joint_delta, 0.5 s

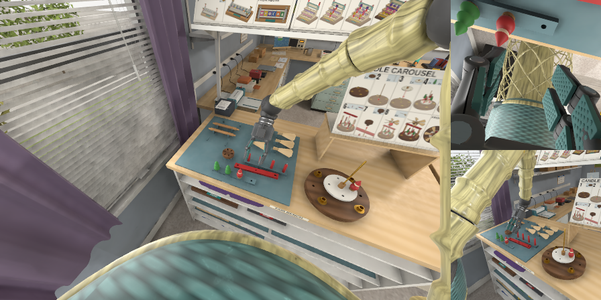R joints 128 -3 32 95 -2 -72 36, 589 86 141, -64 5 -77, -8 -100 0, 55. Torso joints 670. Camera 125 31 659, 64 26 -72, 38 -93 0

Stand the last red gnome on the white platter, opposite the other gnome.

R474455520470499503495500
